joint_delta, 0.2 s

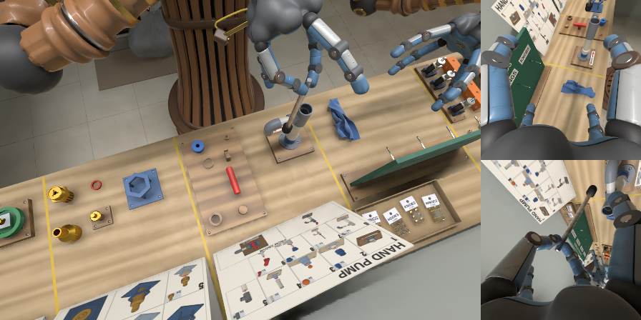R joints 14 82 -70 126 53 -95 -26, 577 184 413, 56 42 -72, -61 80 0, 5, tips 0 -12 178, 116 0 177, 0 12 177, -115 0 177. L joints 93 41 -45 108 97 -110 79, 501 540 280, 44 -68 -59, -43 -73 53, 195, tips 0 110 179, 110 0 179, 0 -110 179, -110 0 179. Torso joints 337. Camera 855 15 816, -32 6 -95, 11 99 3

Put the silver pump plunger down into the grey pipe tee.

R443524510489509469539495t500527480i501500500m500461468r500500500 L500499500500500500500500
